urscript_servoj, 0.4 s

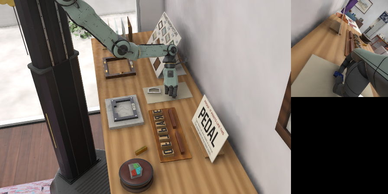R joints -71 29 46 -31 -96 126, 362 431 846, 0 0 -100, 61 -79 0, 4, tips 22 39 129, 24 71 131, 8 52 81, -14 49 73. Torso joints 825. Base. Camera 1246 -785 1979, -54 59 -60, 76 65 -4
servoj([-1.2346, 0.5014, 0.8040, -0.5435, -1.6783, 2.1980])
rq_move(247)
set_thumb([0.022, 0.039, 0.129])
set_index([0.024, 0.071, 0.131])
set_middle([0.008, 0.052, 0.081])
set_ring([-0.014, 0.049, 0.073])
set_torso([0.825])
set_base([0.000, 0.000, 0.0000])

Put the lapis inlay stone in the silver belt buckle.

servoj([-1.2338, 0.4502, 0.9623, -0.5598, -1.7561, 2.1172])
rq_move(255)
set_thumb([0.023, 0.045, 0.126])
set_index([0.025, 0.065, 0.128])
set_middle([0.008, 0.053, 0.077])
set_ring([-0.014, 0.050, 0.069])
set_base([0.000, 0.000, 0.0004])
